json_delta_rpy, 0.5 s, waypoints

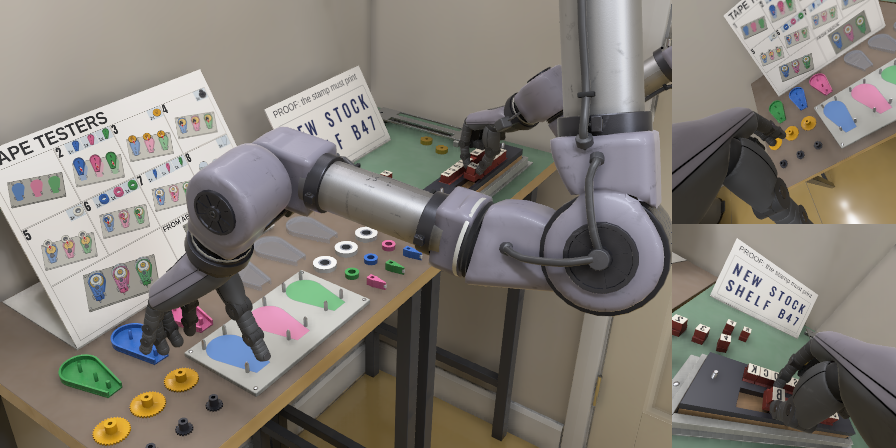R 195 -377 71, 16 -5 -99, 80 -58 16, 4, tips 14 32 124, 21 58 125, 5 45 63, -12 43 55, -28 40 51. L 338 334 167, -19 1 -98, -96 21 19, 96, tips 15 12 123, 26 -105 124, 5 -106 125, -16 -106 122, -40 -102 103. Base. Camera -23 907 708, 31 -80 -51, -94 -35 -2

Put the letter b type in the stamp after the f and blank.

{"right": {"position": {"x": -0.3, "y": -5.5, "z": -6.3}, "rotation": {"roll": 0.5, "pitch": 2.0, "yaw": -1.0}, "grip": 0.00, "thumb": {"thumb_x": 2.5, "thumb_y": 11.0, "thumb_z": -3.1}, "index": {"index_x": -0.9, "index_y": -10.1, "index_z": -3.6}, "middle": {"middle_x": 0.0, "middle_y": 0.0, "middle_z": -0.1}, "ring": {"ring_x": 0.2, "ring_y": 0.1, "ring_z": 0.0}, "little": {"little_x": 0.3, "little_y": -0.4, "little_z": 0.3}}, "left": {"position": {"x": -0.4, "y": -0.2, "z": -0.7}, "rotation": {"roll": 0.1, "pitch": -0.3, "yaw": 0.2}}}
